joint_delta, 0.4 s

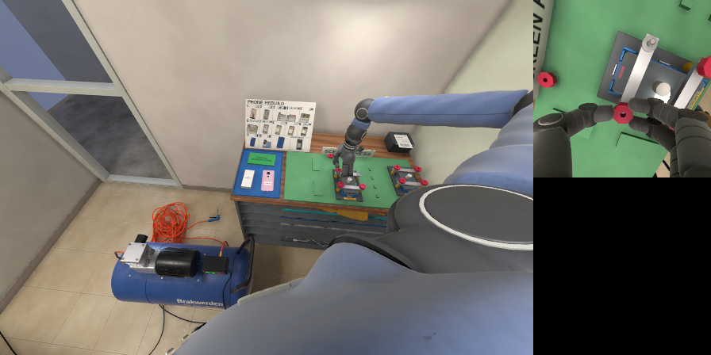R joints 60 83 -87 101 -64 -9 -58, 532 -692 73, 1 0 -100, -96 29 -1, 19, tips 0 -23 159, 15 18 160, -15 21 160. Torso joints 929. Base. Head -28 52. Camera 120 -46 877, 54 -28 -79, -47 -88 0

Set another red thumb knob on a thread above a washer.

R515498483497500501955485t500506497i500496498m500493497 T501 B500500500 E500500
